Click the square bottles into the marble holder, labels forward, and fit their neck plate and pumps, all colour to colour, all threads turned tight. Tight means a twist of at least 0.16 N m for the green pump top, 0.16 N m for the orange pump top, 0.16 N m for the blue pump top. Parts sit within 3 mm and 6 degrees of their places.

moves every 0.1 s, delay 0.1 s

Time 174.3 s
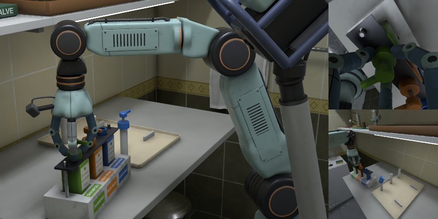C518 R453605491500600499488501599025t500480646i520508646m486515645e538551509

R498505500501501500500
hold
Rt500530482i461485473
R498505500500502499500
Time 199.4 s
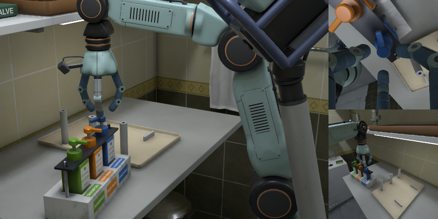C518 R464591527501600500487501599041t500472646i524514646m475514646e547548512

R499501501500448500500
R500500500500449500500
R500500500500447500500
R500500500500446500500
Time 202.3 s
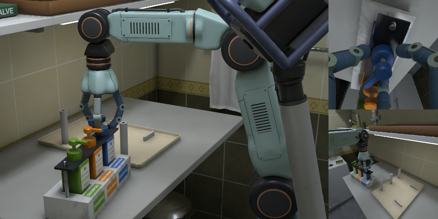C518 R464603527501600499585499448040t500472646i524514646m475514646e548548511

R499502501t500502500i498499500m502499500
R500503501501501501500t500507496i491495495m509495495
Rt500518489i477487485m523486484
R500502500500500500500t500527484i467481475m534480474
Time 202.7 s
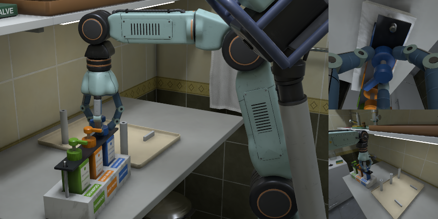C518 R464604528500600500585500447028t500479646i519511646m480512646e549548511

R499502500i469482476
R500502500500504500500i470482477m532480476
R500502500500523500500
R500502500500543500500
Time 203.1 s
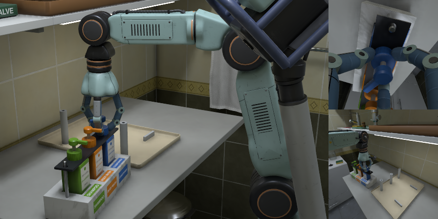C518 R464605527500600500581500441025t500480645i518510644m482512645e549548511

R500502500500552500500
R499503500500555500500
R499503501499555500500
R499504501499555500500
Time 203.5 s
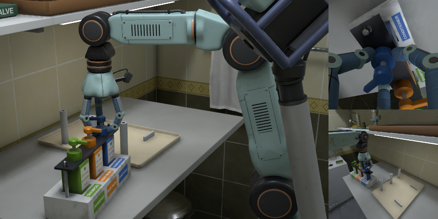C518 R464605527500600500517500401025t500480645i518510644m482512645e549548511

R499504500500555500500
R499504500500555500500i469482478m530479477
R499504501499555500500
R499504501499556500500
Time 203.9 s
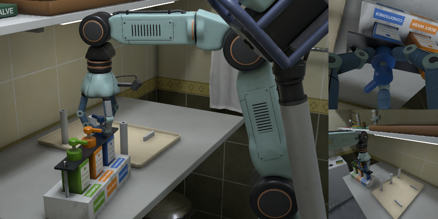C518 R464605527500600500440500420025t500480645i518510644m482512645e549548511

R499504501500556500500
R499504501500555500500
R499504501499555500500
R499504501499555500500m529478477
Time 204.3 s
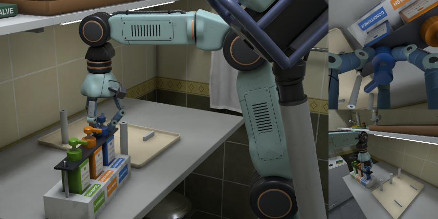C518 R464605527500600500400500491025t500480645i518510644m482512645e549548511

R499504501500556500500
R500504501500554500500
R500504501500548500500
R500504501500537500500
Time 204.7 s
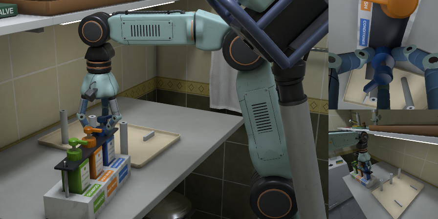C518 R464605527500600500425500566025t500480645i518510644m482511645e549548511

R500504501500521500500
hold
R500504501500502500500
hold
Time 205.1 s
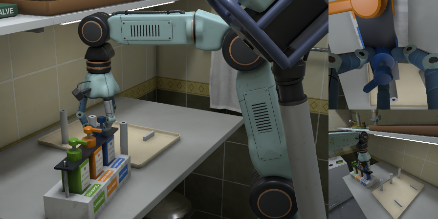C518 R464605527500600500444500583025t500480645i518510644m482511645e549548511

hold
R500504501500519500500
R500504501500536500500
R500504501500526500500
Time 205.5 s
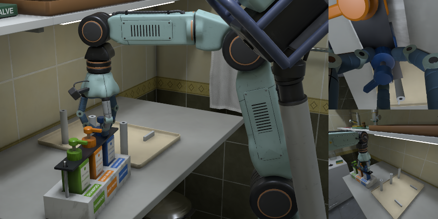C518 R464605527500600500468500595025t500480645i518510644m482511645e549548511

R500504501500510500500
hold
hold
R500504501500523500500
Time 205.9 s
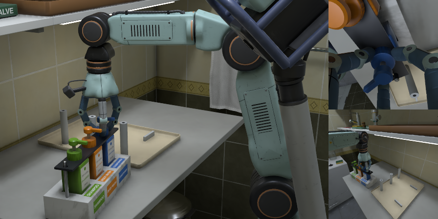C518 R464605527500600500476500597025t500479645i518510644m482511645e549548511

R500504501500543500500
R500504501500531500500
R500504501500512500500i468485478m527476478
R499504501
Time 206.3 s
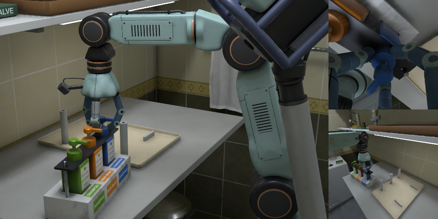C518 R464605527500600499516501599026t500479645i520507645m485513644e549548511

Ri466487477m524474478
R499504501501503499500
R499504501500512499500
R499504501500519500500i466488478m524473479
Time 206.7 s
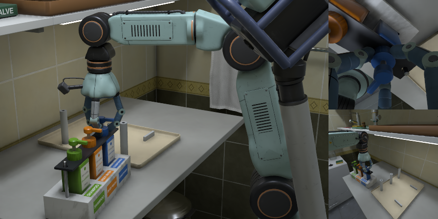C518 R464605527501600500520500598026t500479645i520507645m485513644e549548511

R499504501501515500500
Ri464490478m524473478
hold
R499504501
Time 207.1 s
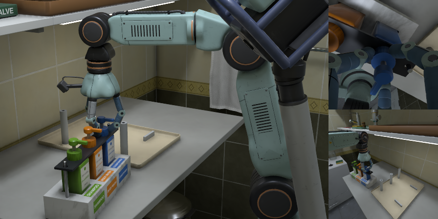C518 R464605527500600500535500594025t500479645i520506644m484512644e549548511

R499504501500502500500t500527484i465493478m524471477
R499504501500508500500
R500504501500514500500
R500504501500511500500i465495479m523470477
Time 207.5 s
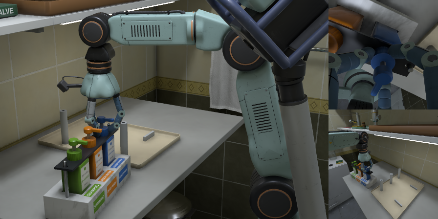C518 R464605527500600500542500591025t500479645i520505644m484513644e549548511

hold
Ri464497480m523469477
hold
Rt501521489i471495484m521476482
Rt500507497i490498497m507492496
Rt500499500i501500500m499500500
Rt500497500i502502500m497501500
hold
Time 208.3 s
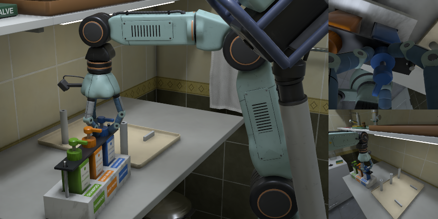C518 R464606528500600500547500588029t500477645i522504644m483514644e549548511

hold
hold
Ri500501500
R499501500500497499500
R499499500500483499500
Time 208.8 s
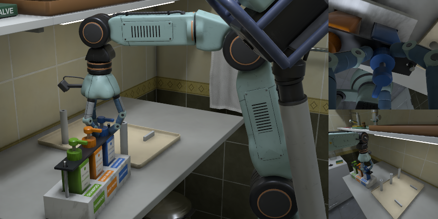C518 R464606528500600500548500588031t500476645i523506644m481514644e549548511

R500496500500467500500t500499500
R501492500500461500500t500499500
R500488500500461500500
R500482500500471500500
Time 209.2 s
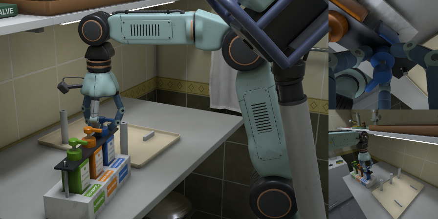C518 R464604528501600499508501600033t500475645i523506644m481514645e549548511

R500476500500482500500i501502501m499500501
R501473499500492500500t500498501i501505501m497500501
R501471498i502506502m496500502
R504465492501500502500t500498501m496500501
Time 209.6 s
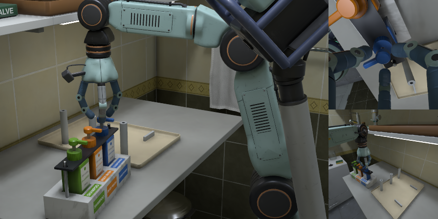C518 R464594527500600499477501597034t500474645i523508645m480514645e547548511

R507461485502500503500t500498501i501503501
R512468474503500505500
R515478466504500507500
R515488469503500507500
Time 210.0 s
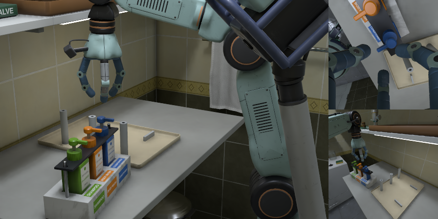C518 R466579521495600502477497597040t500472646i524513646m476514646e550547511

R511495477502501505500
R505499487
R501500495500500501500
R500500500
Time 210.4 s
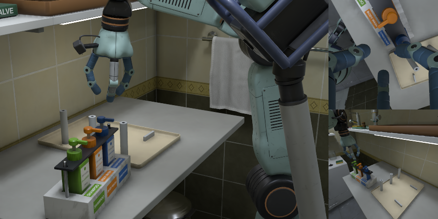C518 R471576510488599507478491597040t500472646i524513646m476514646e559546512

hold
hold
hold
hold
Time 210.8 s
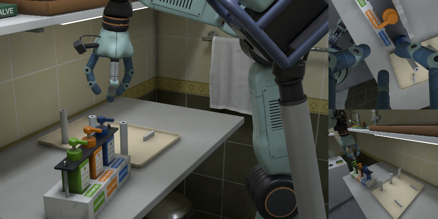C518 R471576510487599507478491597040t500472646i524513646m476514646e560546512

hold
hold
hold
hold
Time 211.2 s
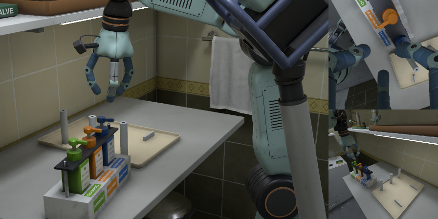C518 R471576510487599506478491597040t500472646i524513646m476514646e560546512

hold
hold
hold
hold
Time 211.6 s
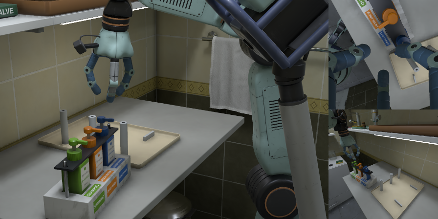C518 R471576510487599506478491597040t500472646i524513646m476514646e560546512

done
